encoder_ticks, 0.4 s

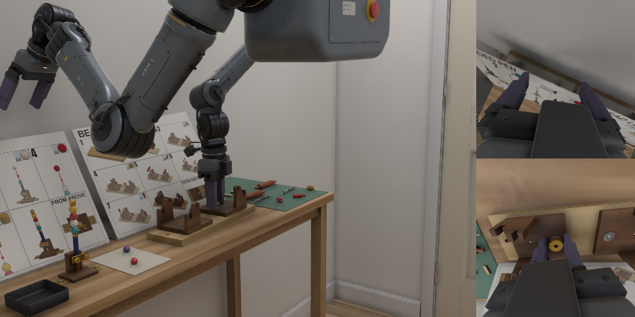R joints 77 21 -122 98 -55 -17 -26, 376 -111 49, 0 0 -100, -19 98 0, 31. L joints 29 13 -11 104 6 -104 16, 614 291 344, 48 21 -85, 26 -96 -8, 94. Torso joints 625. Base. Camera -584 1007 464, 61 -77 -20, -79 -61 -2
2927,2290,657,3164,1425,1860,1751,31,2380,2200,1926,3235,2113,865,2231,94,625,0,0,2048

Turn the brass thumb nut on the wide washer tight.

2960,2269,610,3169,1459,1880,1192,31,2381,2200,1926,3235,2113,864,2230,94,625,0,0,2048
